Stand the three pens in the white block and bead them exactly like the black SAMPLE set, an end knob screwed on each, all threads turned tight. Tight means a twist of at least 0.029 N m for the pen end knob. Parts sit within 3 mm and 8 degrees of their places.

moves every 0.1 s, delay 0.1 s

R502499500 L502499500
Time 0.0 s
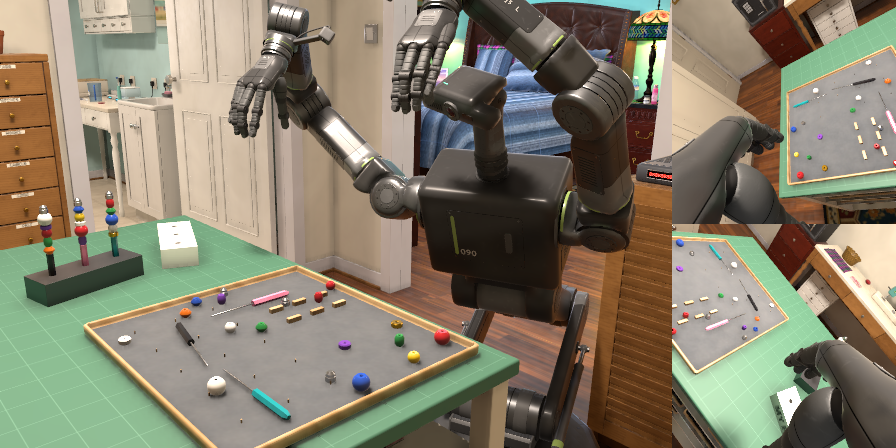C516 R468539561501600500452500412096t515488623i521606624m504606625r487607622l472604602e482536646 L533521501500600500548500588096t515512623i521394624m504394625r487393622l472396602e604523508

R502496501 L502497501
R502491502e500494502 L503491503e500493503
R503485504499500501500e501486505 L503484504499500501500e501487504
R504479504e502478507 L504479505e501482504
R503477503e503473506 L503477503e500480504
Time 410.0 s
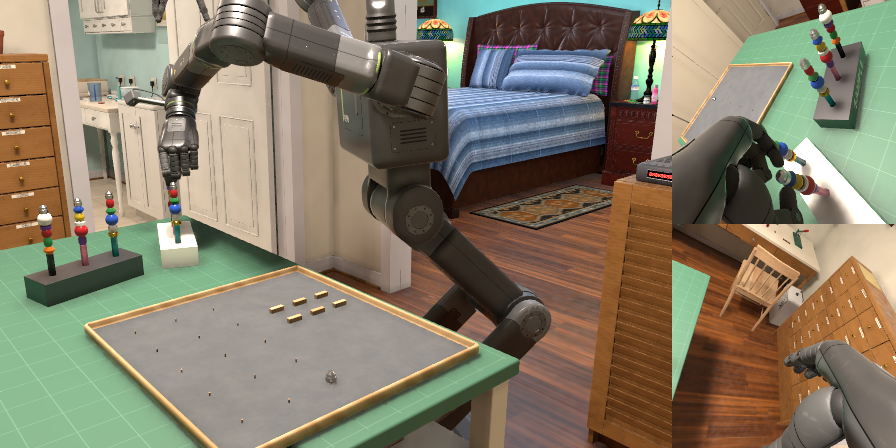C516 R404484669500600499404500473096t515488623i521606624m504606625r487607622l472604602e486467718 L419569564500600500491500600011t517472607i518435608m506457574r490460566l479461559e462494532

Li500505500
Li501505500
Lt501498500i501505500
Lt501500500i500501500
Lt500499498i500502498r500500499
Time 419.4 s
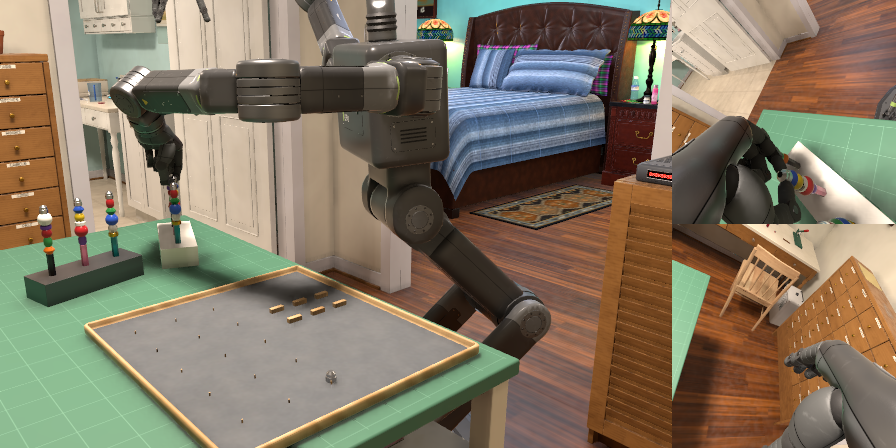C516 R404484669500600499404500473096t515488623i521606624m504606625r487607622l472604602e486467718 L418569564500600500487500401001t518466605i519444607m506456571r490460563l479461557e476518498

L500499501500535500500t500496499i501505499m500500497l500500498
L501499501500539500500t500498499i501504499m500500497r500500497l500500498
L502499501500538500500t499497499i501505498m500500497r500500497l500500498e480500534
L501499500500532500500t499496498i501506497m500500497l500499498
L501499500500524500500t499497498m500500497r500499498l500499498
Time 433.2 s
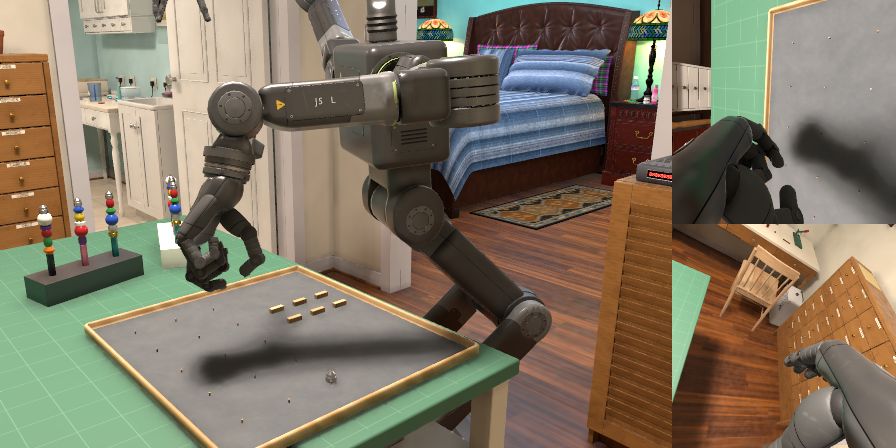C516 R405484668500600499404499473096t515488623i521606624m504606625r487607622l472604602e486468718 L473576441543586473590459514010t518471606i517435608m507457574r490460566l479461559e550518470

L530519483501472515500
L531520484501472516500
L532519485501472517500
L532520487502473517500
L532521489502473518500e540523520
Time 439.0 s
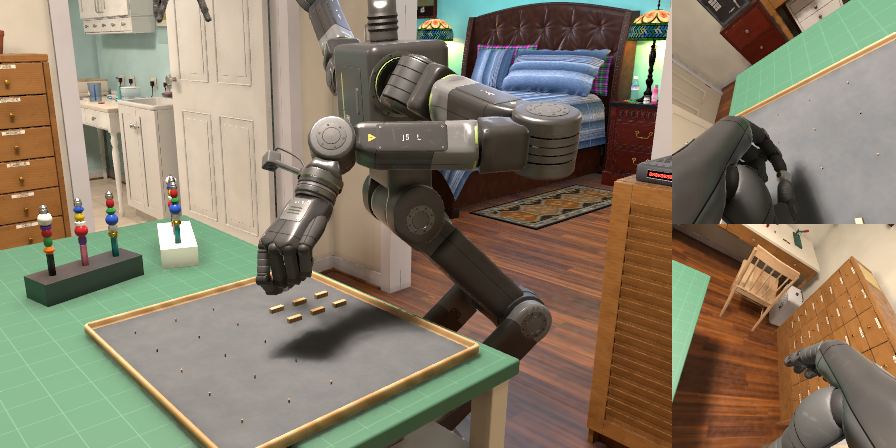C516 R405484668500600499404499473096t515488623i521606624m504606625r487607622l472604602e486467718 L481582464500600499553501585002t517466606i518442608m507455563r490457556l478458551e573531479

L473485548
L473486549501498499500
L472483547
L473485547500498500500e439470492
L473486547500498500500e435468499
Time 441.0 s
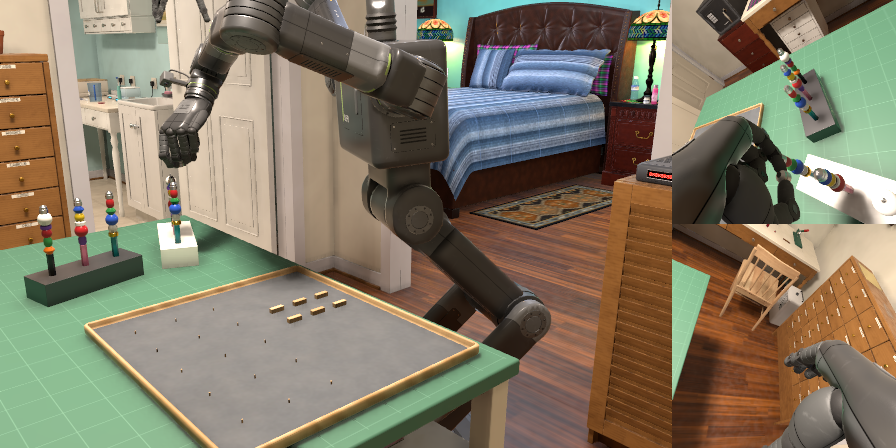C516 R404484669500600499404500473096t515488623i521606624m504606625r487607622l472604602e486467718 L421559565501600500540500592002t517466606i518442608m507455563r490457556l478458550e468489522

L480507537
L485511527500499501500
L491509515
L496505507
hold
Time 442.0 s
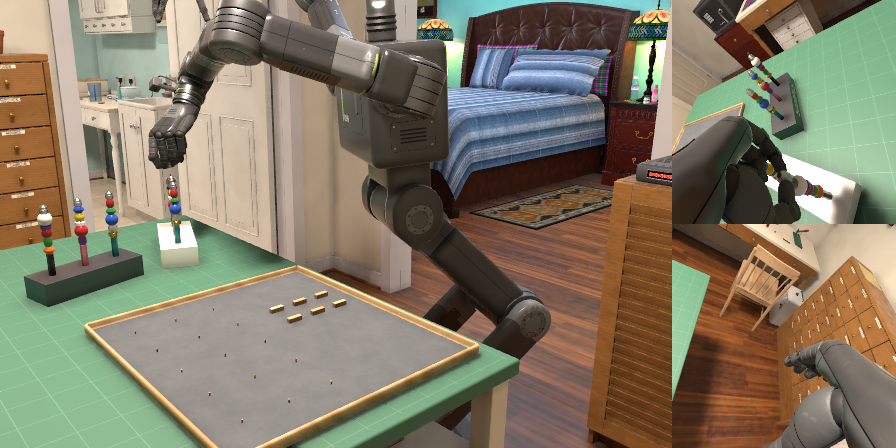C516 R404484669500600499404500473096t515488623i521606624m504606625r487607622l472604602e486467718 L413563579500600500539500592002t518466606i518443607m507455563r490457556l478458550e461495536

L502499498
L503499498
hold
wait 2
L502500499
L502502499
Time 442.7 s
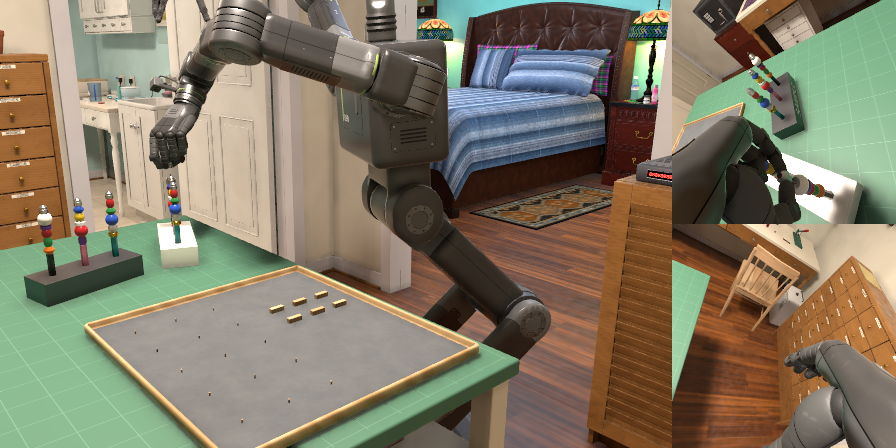C516 R404484669500600499404500473096t515488623i521606624m504606625r487607622l472604602e486467718 L414563578500600500539500592002t518466606i518443607m507455563r490457556l478458550e461495536

L502504499
L502504499
L502504499
L501504499
L501504499
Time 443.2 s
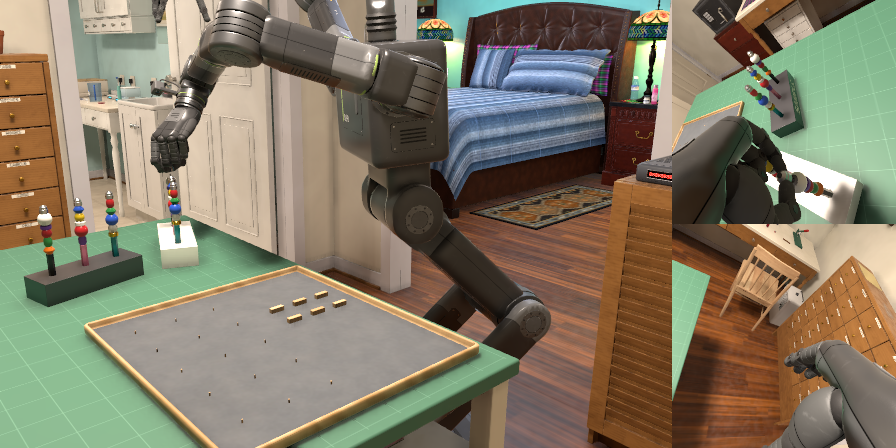C516 R404484669500600499404500473096t515488623i521606624m504606625r487607622l472604602e486467718 L414566578501600500539500592002t518466606i518443607m507455563r490457556l478458550e461496535

L501503500
L501503500
hold
L501501499
hold
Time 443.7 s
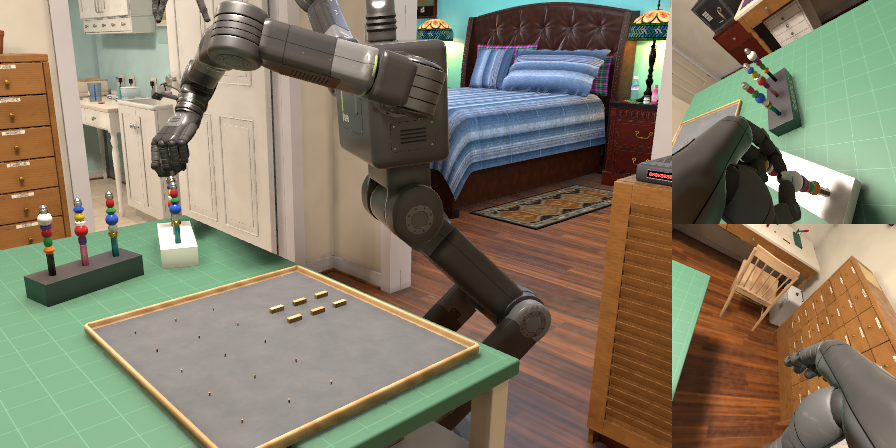C516 R404484669500600499404500473096t515488623i521606624m504606625r487607622l472604602e486467718 L414568578500600500539500592002t518467607i518443607m507455563r490457556l478458550e461497536

hold
L501500499500502500500
L501500499500512500500e503494494
L500500499500524500500i501505497
L499500499500537500500
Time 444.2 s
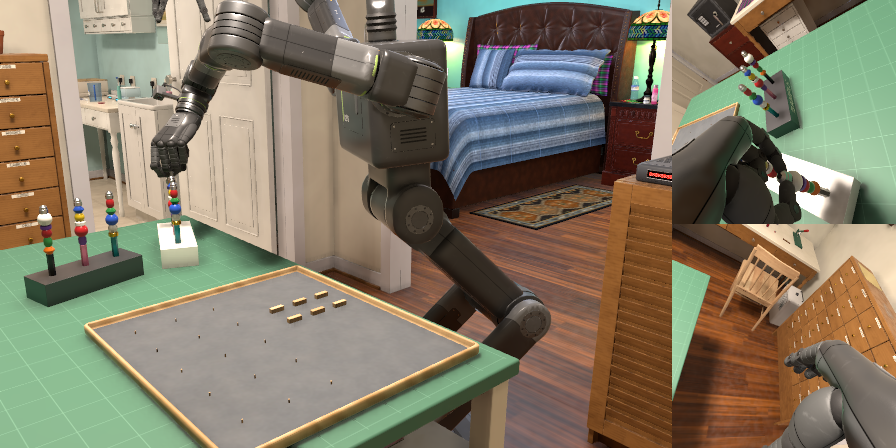C516 R404484669500600499404500473096t515488623i521606624m504606625r487607622l472604602e486467718 L414568578500600500549500587003t518467607i519443607m507455563r490457556l478458550e462495533

L499500498500547500500e513493462
L500500498501552500500t499496498
L500500499501554500500e518501456
L500500500500553500500
L499500500500552500500e518507463
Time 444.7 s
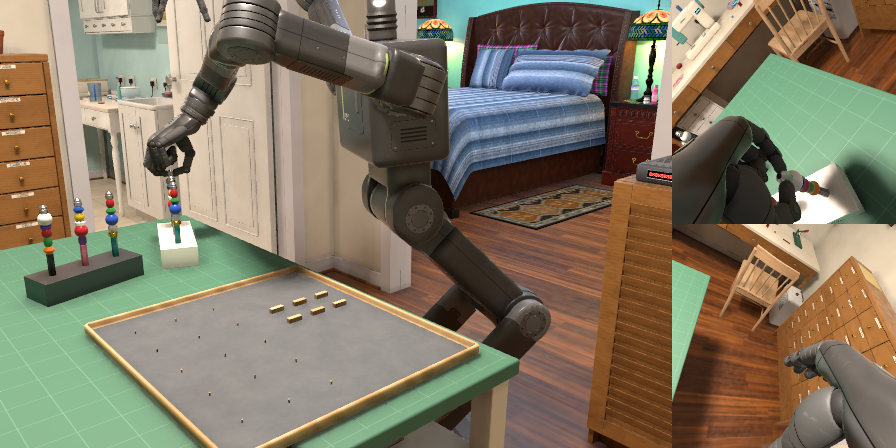C516 R404484668500600499404500473096t515488623i521606624m504606625r487607622l472604602e486467718 L413568578501600499598500518003t518467606i519443607m507455563r490457556l478458550e470494512

L499500500501547500500i501505498e515506472
L500500499501540500500e512503480
L500500499501537500500
L500500499501535500500
L500500500501533500500
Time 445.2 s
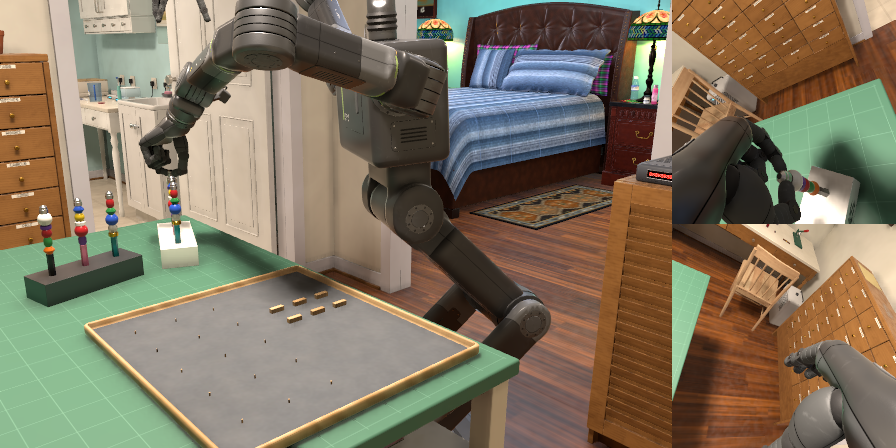C516 R404484669500600499404499473096t515488623i521606624m504606625r487607622l472604602e486467718 L413568578500600499582499443003t518467606i519443607m507455563r490457556l478458550e476498502

L500500500501533500500e498535490
L500500500500536500500e494552494
L501500499500540500500e490558504
L501501499500544500500
L501501500500548499500
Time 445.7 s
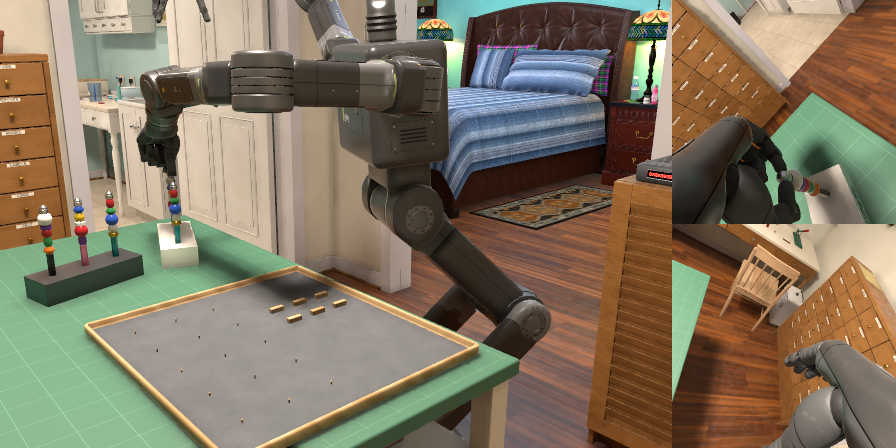C516 R404484668500600499404499473096t515488623i521606624m504606625r487607622l472604602e486467718 L413568579499600499537499407003t518466606i519443607m507455563r490457556l478458550e474517500

L502501501500552499500
L502500501500553499500
L502500500500553500500e476496551
L503500500499553500500
L503499499499549500500
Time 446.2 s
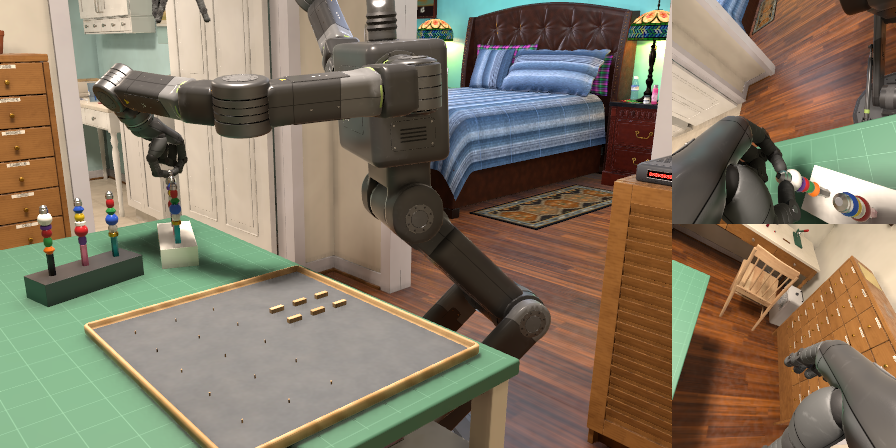C516 R404484669500600499404500473096t515488623i521606624m504606625r487607622l472604602e486467718 L413568579499600501441500420002t517466606i519443607m507455563r490457556l478458550e460523525

L503499500499540500500e488489546
L502499499499527500500
L501499498499513500500e496491518
L501499498499504500500
hold
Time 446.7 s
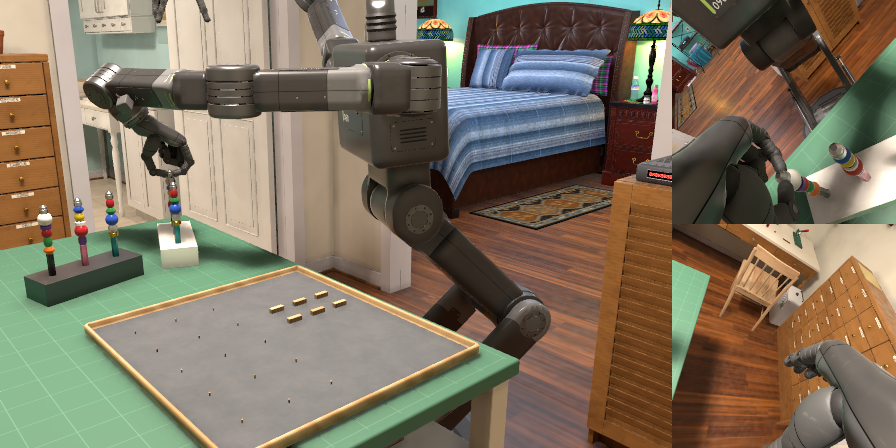C516 R404484669500600499404500473096t515488623i521606624m504606625r487607622l472604602e486467718 L413568579500600501409500459002t517466606i519443607m507455563r490457556l478458550e457519538

hold
Lt500498500i500503499
Lt500499500i500501500
Lt500501500i500499500
Lt500502500i500498500
Lt500503500i500498500
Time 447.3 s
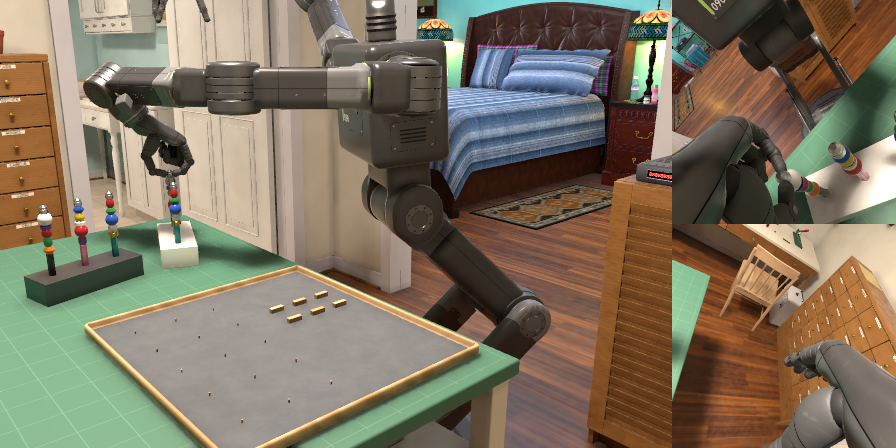C516 R404484669500600499404500473096t515488623i521606624m504606625r487607622l472604602e486467718 L413568579500600500409500459004t517467606i518442608m507455563r490457556l478458550e457519538

Lt500503500i500497500
Lt500505500i499494500m500501504r500501502l500501501
Lt500502500m500502507r500502506l501502505
Lt500501500m500502508r500501504l500502504
Lm499500506r500503504l501501506
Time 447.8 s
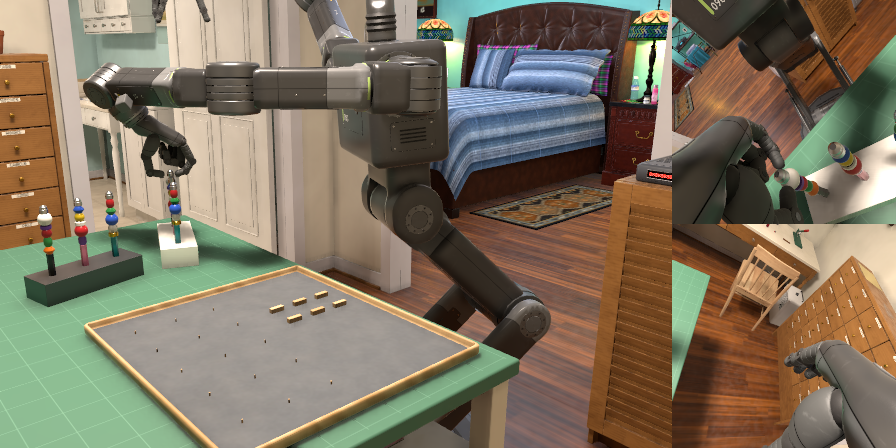C516 R404484669500600499404500473096t515488623i521606624m504606625r487607622l472604602e486467718 L413568579500600500409500459011t517472606i518435608m507457568r490459560l478460553e457519538

Lm499500504r500502504
Ll501500504
L501499499500495500500m500500502l500500502
L501499500500485500500r500500502
L500500499500472500500
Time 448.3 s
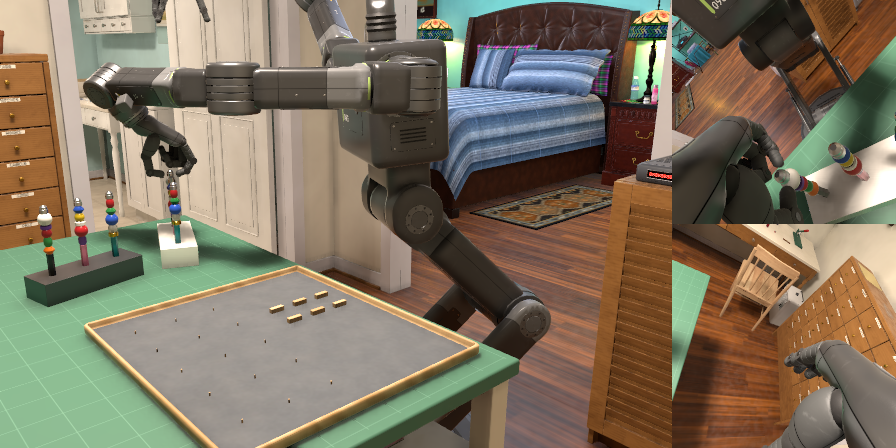C516 R404484669500600499404500473096t515488623i521606624m504606625r487607622l472604602e486467718 L413568579500600500411500454011t517472606i517434608m506457574r490461564l479461559e457519536

L500500499500460500500r500499501e510503458
L500499498501453500500r500499501
L500499498501450501500
L501499499501450501500e522495452
L501499499501449500500
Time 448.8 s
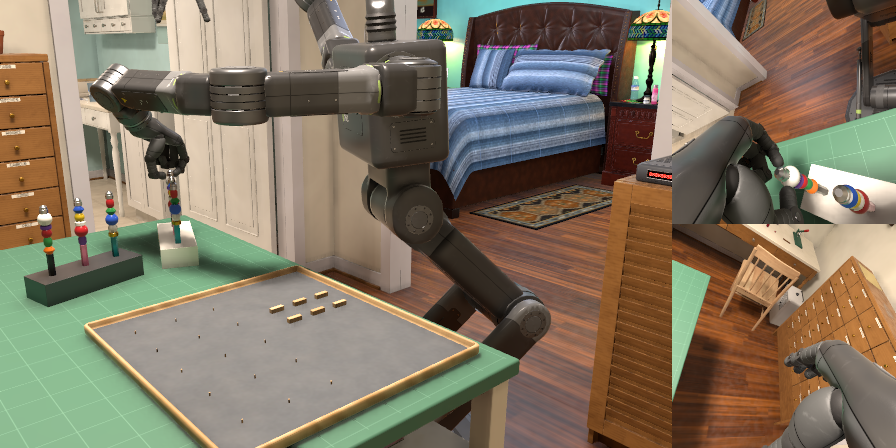C516 R404484668500600499404500473096t515488623i521606624m504606625r487607622l472604602e486467718 L412569579499600499468499405011t517472606i517434608m506457574r490460566l478461559e466520512

L501498499501450500500
L501499499501453501500e519476473
L501498499501457501500e515461485
L501498498501462501500
L502498498501466500500
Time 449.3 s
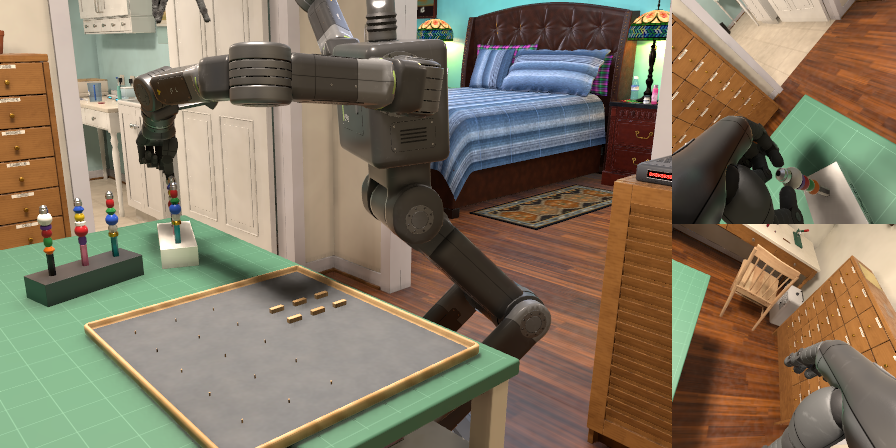C516 R404484669500600499404500473096t515488623i521606624m504606625r487607622l472604602e486467718 L412569578500600499544499410011t517472606i517434608m506457574r490460566l478461559e474509501

L503500498501467500500
L502499499500467500500e501484505
L502499499500467500500e496505503
L501499499500465500500e492512504
L501499498500459500500
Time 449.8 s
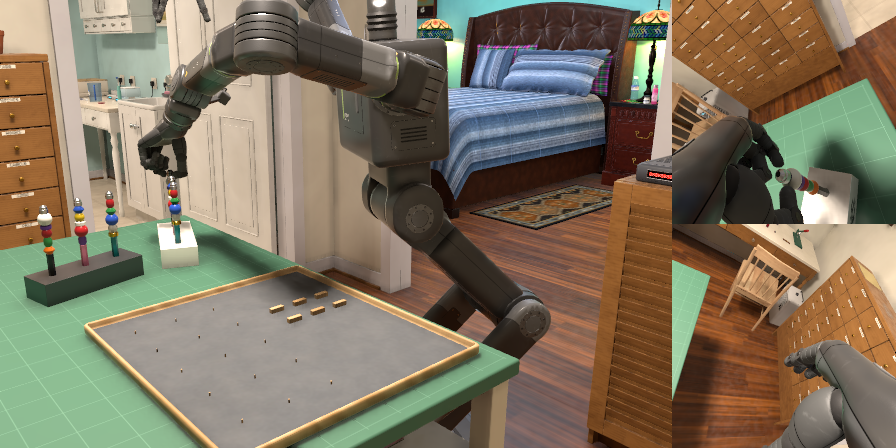C516 R404484669500600499404500473096t515488623i521606624m504606625r487607622l472604602e486467718 L413569578500600499590499457011t517472606i517434608m506457574r490460566l478461559e475500503

L501498499500453500500
L502499500500450501500e481492536
L502499500499449501500
L502499499499449500500
L503500499500449499500e483501544
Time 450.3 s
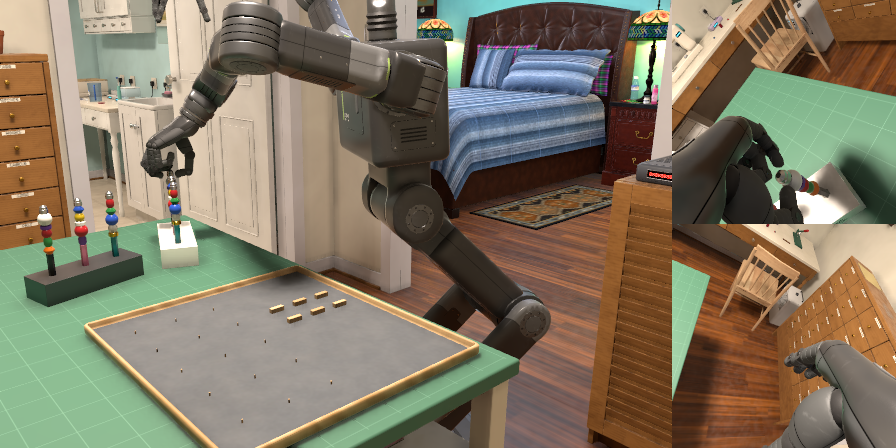C516 R404484669500600499404500473096t515488623i521606624m504606625r487607622l472604602e486467718 L413568578500600500592500540011t517472606i517434608m506457574r490460566l478461559e465498519

L503500500500449499500
L502499500500450499500e487502543
L503499501500450499500e488513539
L502498501499449500500e488528533
L503500501500450499500
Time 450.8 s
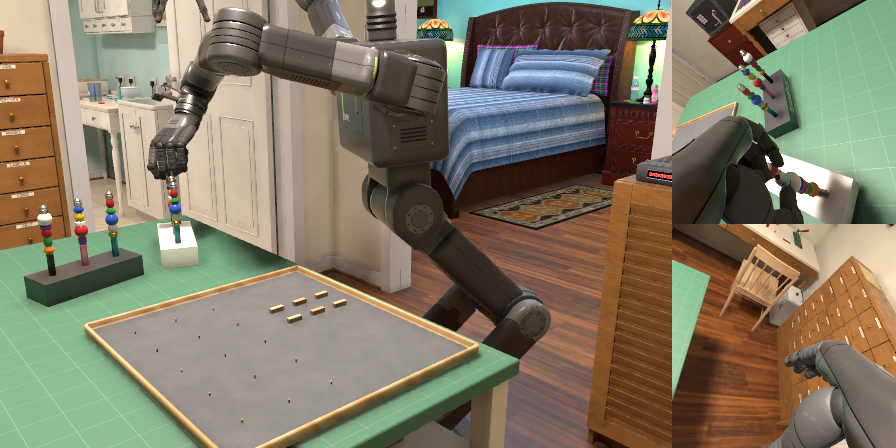C516 R404484669500600499404500473096t515488623i521606624m504606625r487607622l472604602e486467718 L414568578500600500524500597011t517472606i517434608m506457574r490460566l478461559e458504538

L502500500500452499500e495513529
L501499500500459500500e498498528
L501499501500470500500e500495521
L501499500500483500500
hold
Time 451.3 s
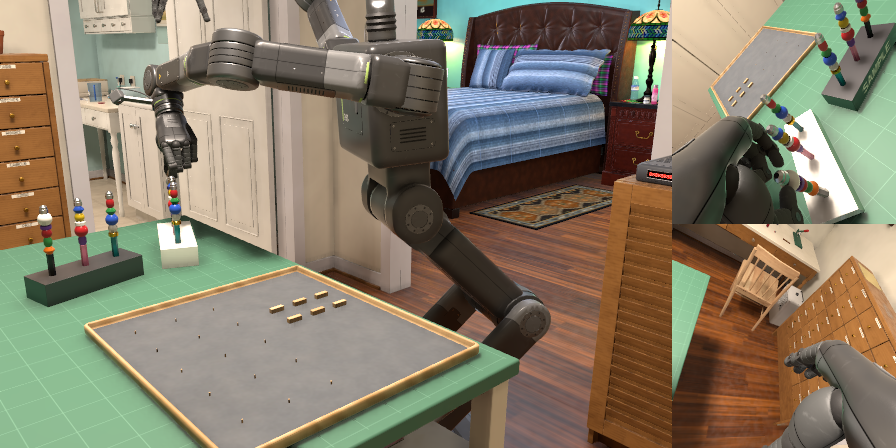C516 R404484669500600499404500473096t515488623i521606624m504606625r487607622l472604602e486467718 L414569579501600500453500589011t517472606i517434608m506457574r490460566l478461559e457507549

hold
hold
L502499500t500495500i500505500
L503499500
Li500505500
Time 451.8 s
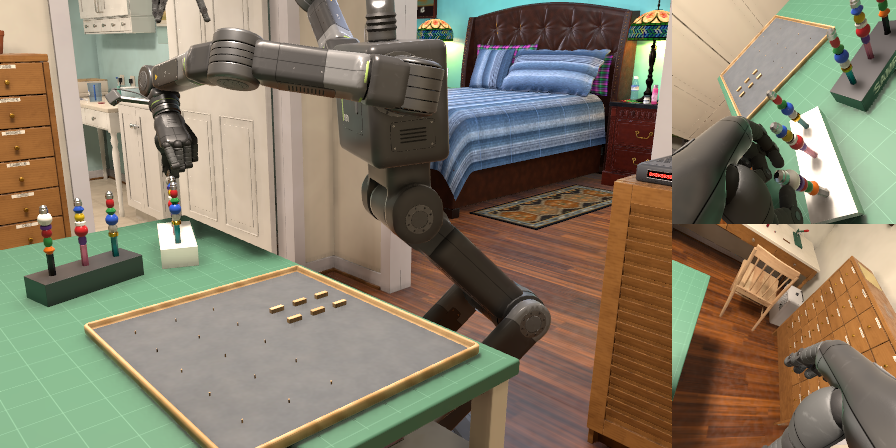C516 R404484669500600499404500473096t515488623i521606624m504606625r487607622l472604602e486467718 L414569579501600500452500588006t517468606i518438608m506457574r490460566l478461559e457507549

Lt500498500i501505500
Li501505500
Lt500498500i501505500
Lt500500499i500501499
L502499499500502500500t500497497i500503497m500500497r500500497l501500498
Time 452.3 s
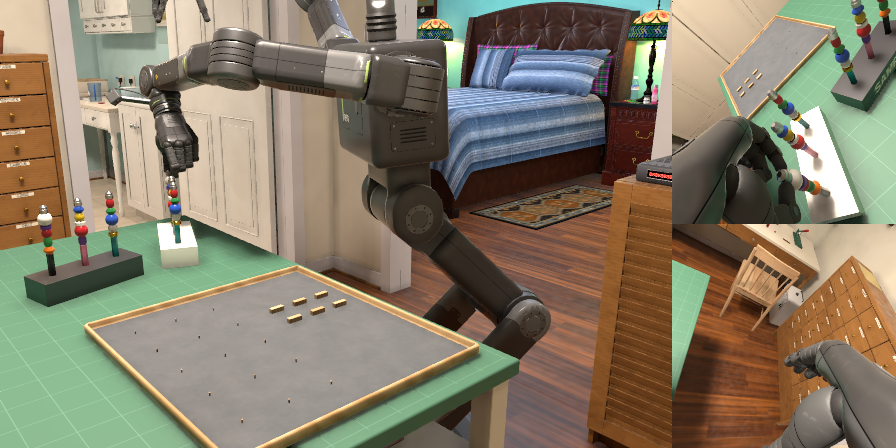C516 R404484669500600499404500473096t515488623i521606624m504606625r487607622l472604602e486467718 L415568579501600500452500588003t517467607i519442609m506457574r490460566l478461559e457507549

L501500499500512500500t501497497
L501499498500524500500t501495498i501505498m500500497r500500497l501500497e500502488
L501499498500538500500m500500497r500500497e501505477
L501499497500548500500t500497499m500500497r500500497l500500498e503502469
L500499498500552501500m500500497r500500497l500500498e506487470
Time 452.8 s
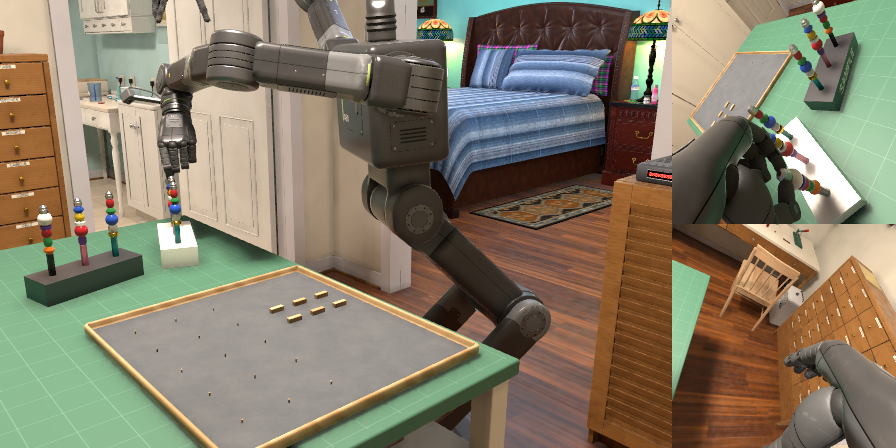C516 R404484669500600499404499473096t515488623i521606624m504606625r487607622l472604602e486467718 L414568578501600500502500600002t518466606i519442608m506457569r490460562l479460556e457507540

L500499498500553500500m500500497r500500497l500500498
L499499498500553500500
L499499498501553500500m500500497r500499497l500499498
L500499498500553500500
L500500499500553500500
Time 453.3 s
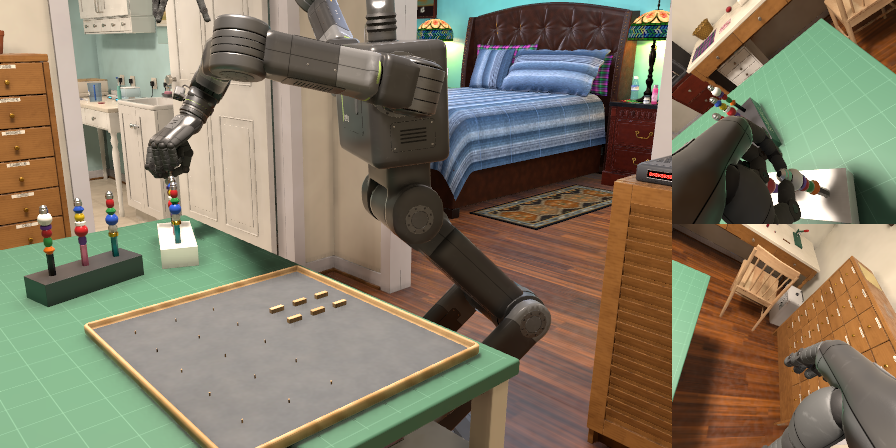C516 R404484669500600499404500473096t515488623i521606624m504606625r487607622l472604602e486467718 L414568578500600500583500555002t518466606i519442608m506457565r490459558l479460553e464502520

L499500500500554500500m500499498r499499499l500499498e520503457
L499500500501553500500
L500500500501550500500
L500500500501545500500m500499499r500498499e515506476
L500500500501542500500
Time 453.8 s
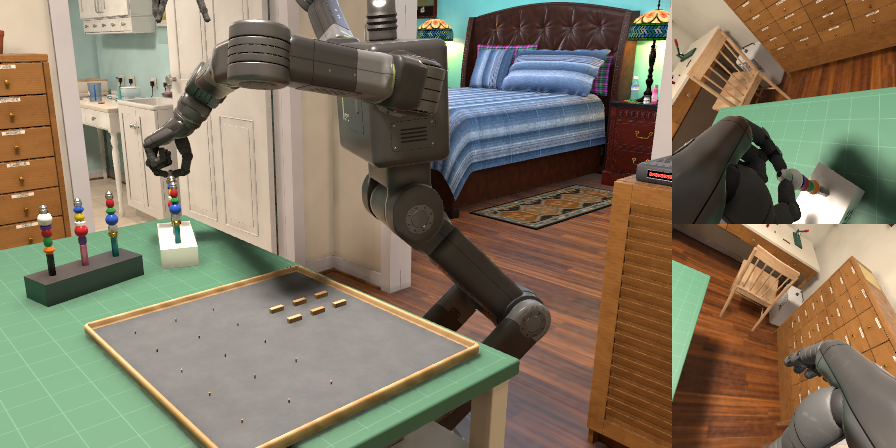C516 R404484668500600499404500473096t515488623i521606624m504606625r487607622l472604602e486467718 L413568578500600499594500466002t518466606i519442608m506455563r490458556l478459551e474504502

L500499500500539500500
L500499499500538500500
L500500500501538500500
L500500500501538500500e495519503
L500500500500539500500
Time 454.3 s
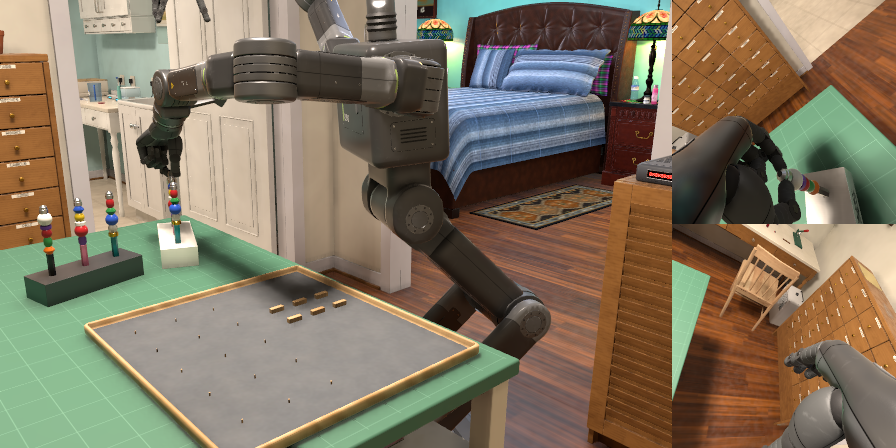C516 R404484669500600499404499473096t515488623i521606624m504606625r487607622l472604602e486467718 L413568578500600500551500414003t518466606i519442608m506455562r490457556l478459551e475512499

L501500500500543500500
L502500501500548500500
L502500501500552500500
L502500501500553500500e476507545
L503500500500554500500
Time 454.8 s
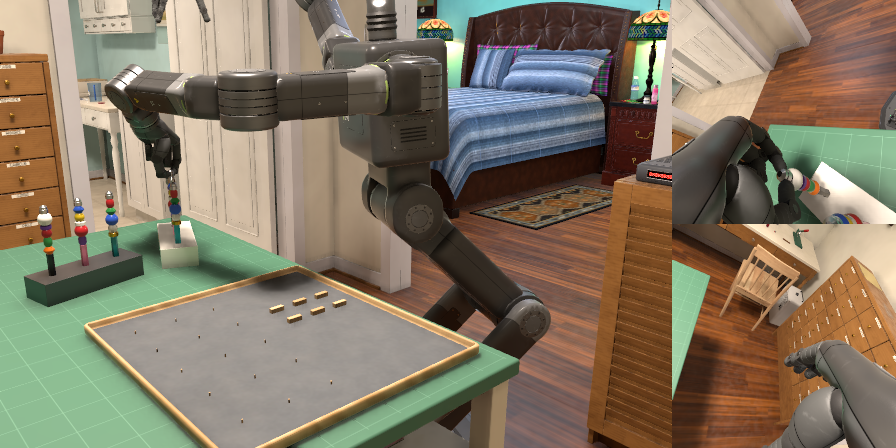C516 R404484669500600499404500473096t515488623i521606624m504606625r487607622l472604602e486467718 L413568579500600501467501405003t518466606i519442608m506455562r490457556l478459551e465521514

L503500500499554501500
L503499500499546501500
L503499499499536500500e490493541
L502499498498521500500
hold
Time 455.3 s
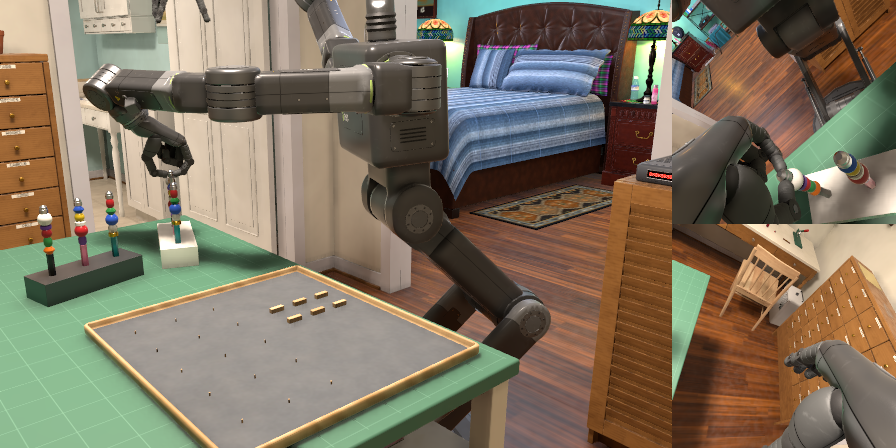C516 R404484669500600499404500473096t515488623i521606624m504606625r487607622l472604602e486467718 L413568580500600501413501451002t518466606i519442608m506455562r490457556l478459551e457520536

L501499498499502501500
hold
hold
hold
Lt500499499i500502499
Lt500501500i500499500
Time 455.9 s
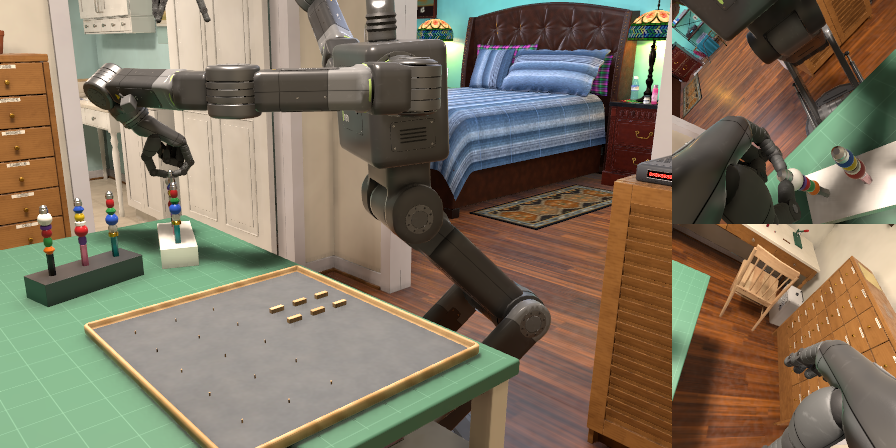C516 R404484669500600499404500473096t515488623i521606624m504606625r487607622l472604602e486467718 L413568580500600500412500452003t518466606i519442608m506455562r490457556l478459551e457520536

hold
Lt500502500i500498500
Lt500503500i500498499
Lt500505501i500495500m500500501
Lt500504500i499494500m500501505r500501502l500501501
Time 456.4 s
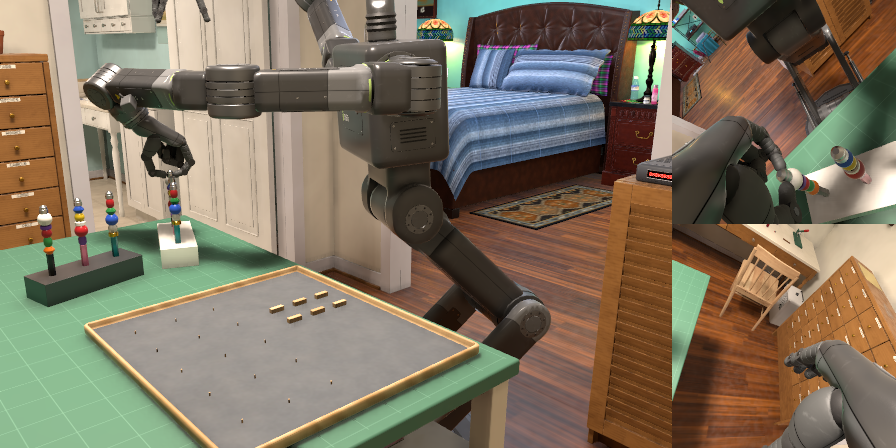C516 R404484669500600499404500473096t515488623i521606624m504606625r487607622l472604602e486467718 L413568579500600500412500452007t518469606i518439608m506455562r490457556l478459551e457520536

Lt500502500i499496500m500501506r500502506l501502505
Lm500500506r500501504l500501504
Lm500500506r500503504l501501506
Lm500501505r500501505
L501499499500499500500m500501504l501501504
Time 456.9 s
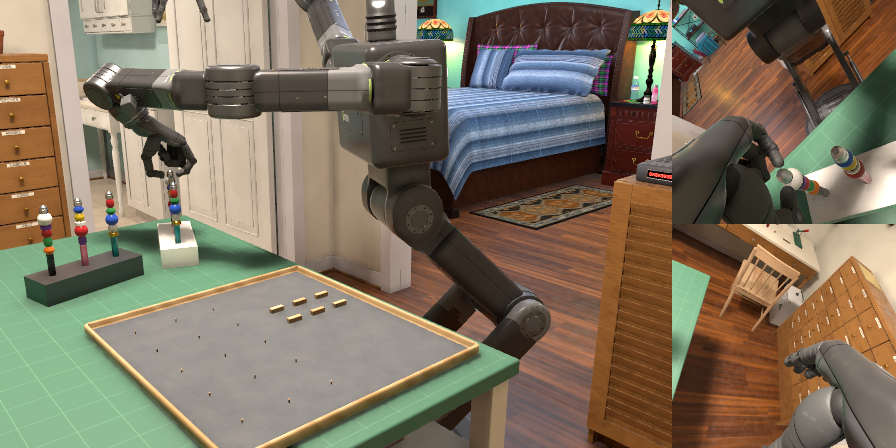C516 R404484669500600499404500473096t515488623i521606624m504606625r487607622l472604602e486467718 L413568579499600500412500452012t518472606i517435608m506456571r490460562l479461557e457520536

L501499499500490500500m500500502r500499503l500500502
L501500499500479500500
L501500498500465500500r500500501
L500499498500454500500e515502451
L500498497501449500500
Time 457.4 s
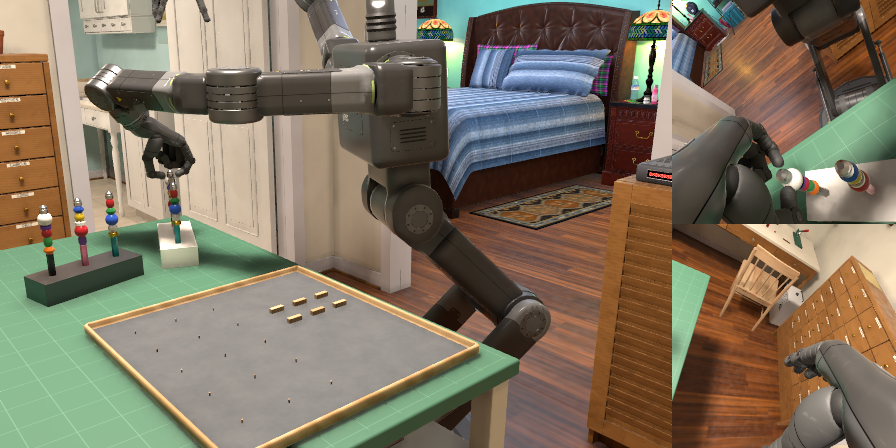C516 R404484669500600499404500473096t515488623i521606624m504606625r487607622l472604602e486467718 L413569579500600499436499423012t518472606i517434608m506456574r490460566l479461559e461521522

L501498498501448501500
L501498499501447501500e525490454
L501498499501448501500
L501498498501452501500e519473474
L501499498501458500500e514468485
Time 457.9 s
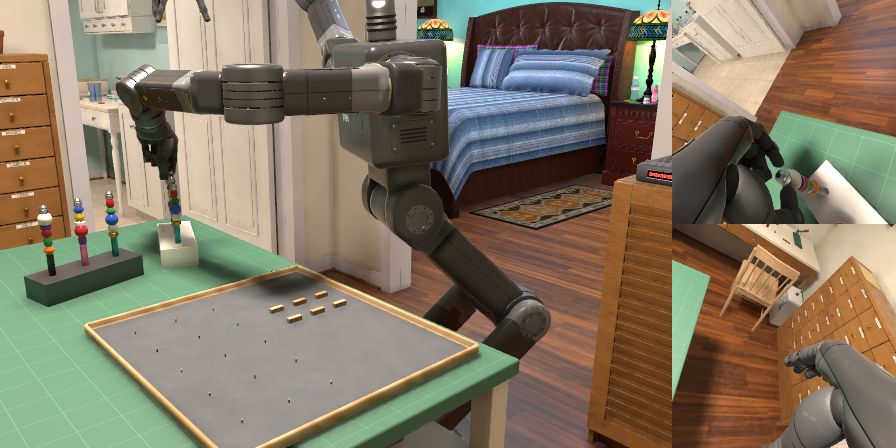C516 R404484669500600499404500473096t515488623i521606624m504606625r487607622l472604602e486467718 L413569579500600499525499403012t518472606i517434608m506456574r490460566l479461559e473514501

L501498498501462500500
L502499499501463501500
L502499499500465501500
Re500500500 L502499499500465500500e499494504
L502499499500462500500e494508505
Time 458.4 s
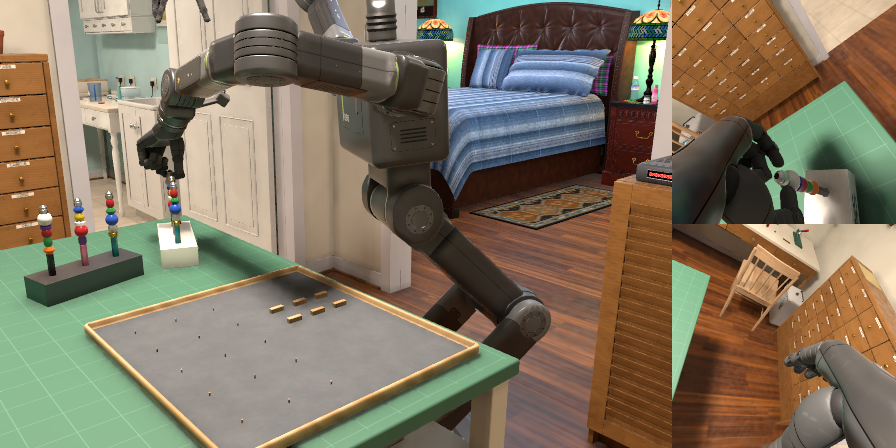C516 R404484669500600499404500473096t515488623i521606624m504606625r487607622l472604602e486467718 L413569578500600499580499440012t518472606i517434608m506456574r490460566l479461559e476501501

L501499498501456500500
L501498498500453500500
L501498499500449500500
L502499500499448500500e479494540
L502499500499446500500
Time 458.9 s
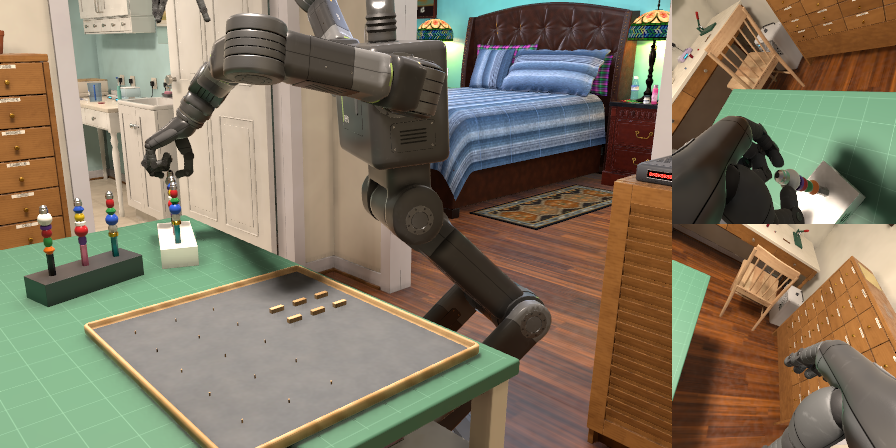C516 R404484669500600499404500473096t515488623i521606624m504606625r487607622l472604602e486467718 L413569578501600501598499518012t518472606i517434608m506456574r490460566l479461559e468501513

L502499500499446500500e481500545
L503500499499447500500
L503499499499448499500
L503500500500447499500
L503499501500447499500
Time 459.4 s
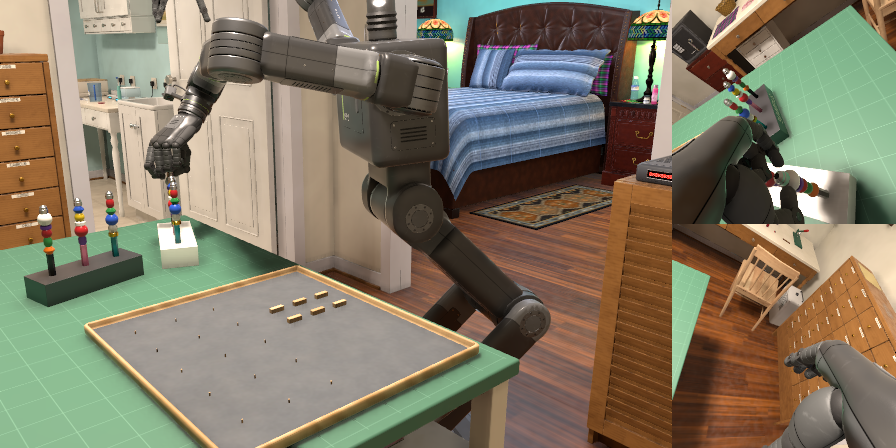C516 R404484669500600499404500473096t515488623i521606624m504606625r487607622l472604602e486467718 L414569578500600500541500591012t518472606i517434608m506456574r490460566l479461559e459506534

L503500501500447499500e493512535
L502500501500453499500e497499532
L501499501499464500500e499494527
L501497500499477500500
L502498499500489500500
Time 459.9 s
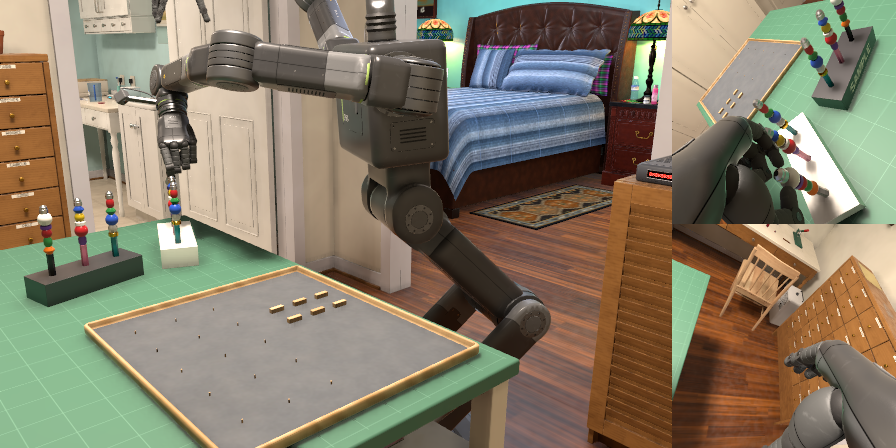C516 R404484669500600499404500473096t515488623i521606624m504606625r487607622l472604602e486467718 L414569579501600500462500593012t518472606i517434608m506456574r490460566l479461559e457507548

L501499499
hold
Lt499499500
Lt500495500i501505500
L502499499t500495500
